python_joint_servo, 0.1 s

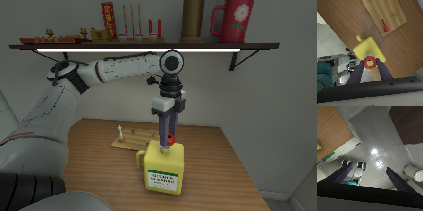R joints -23 135 49 100 -47 97 -140, 386 -269 1152, 0 0 -100, 0 -100 0, 128. L joints 129 61 -109 111 113 -98 150, 391 291 1046, -1 0 -100, 98 19 0, 48. Torso joints 328. Base. Head 47 25. Camera 133 67 1331, 62 66 -42, 73 -69 0
right.servo_j([-0.397, 2.355, 0.854, 1.738, -0.813, 1.698, -2.436])
right.gripper.move(0.128)
left.servo_j([2.257, 1.058, -1.898, 1.942, 1.978, -1.718, 2.624])
left.gripper.move(0.048)
torso.move(0.328)
base.move(0.000, 0.000, 0.000)
head.move(0.816, 0.429)

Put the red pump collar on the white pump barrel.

right.servo_j([-0.396, 2.355, 0.855, 1.737, -0.813, 1.699, -2.436])
left.servo_j([2.272, 1.060, -1.917, 1.943, 1.981, -1.713, 2.618])
left.gripper.move(0.038)
